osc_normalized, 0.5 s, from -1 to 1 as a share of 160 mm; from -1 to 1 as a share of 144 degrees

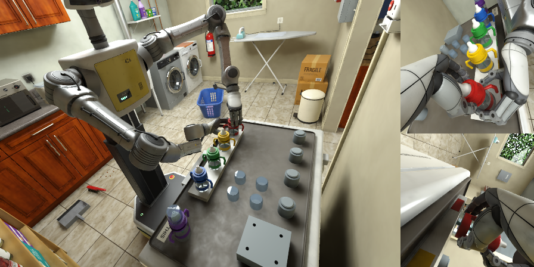R 524 233 51, 90 32 -30, -33 94 0, 50, tips 13 17 134, 25 84 135, 7 84 136, -11 84 131. L 532 235 116, 1 0 -100, -51 86 0, 46, tips 14 -20 134, 25 -82 135, 6 -82 135, -12 -77 131. Base. Camera 853 -500 658, -48 64 -60, 86 49 -16

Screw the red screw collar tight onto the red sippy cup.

[0.000, 0.000, 0.000, 0.000, 0.000, 0.000, 0.32, 0.000, 0.000, 0.000, -0.001, -0.006, -0.001, 0.000, 0.000, 0.000, 0.000, 0.000, 0.000, -0.002, -0.004, -0.003, 0.001, 0.000, -0.411, 0.40, 0.000, 0.000, 0.000, 0.000, 0.000, 0.000, 0.000, 0.000, 0.000, 0.000, 0.000, 0.000, 0.000, 0.000, 0.000]
